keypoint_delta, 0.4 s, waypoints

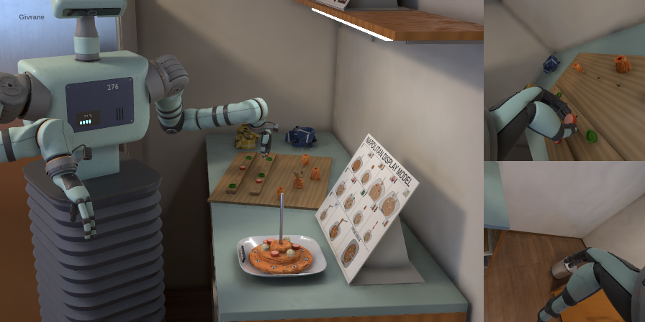R -337 536 1162, 0 100 0, 59 0 -81, 81, tips 13 -10 103, 18 89 104, 3 90 105. L 84 643 2010, 0 100 1, -31 1 -95, 17, tips 13 -24 104, 18 -54 105, 4 -54 105. Base. Camera 752, 0 32 95, 100 0 0

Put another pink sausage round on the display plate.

R500500499t500500500i500500500 L527498354497501516501501482t500495498i500503499m500502499 B500500500
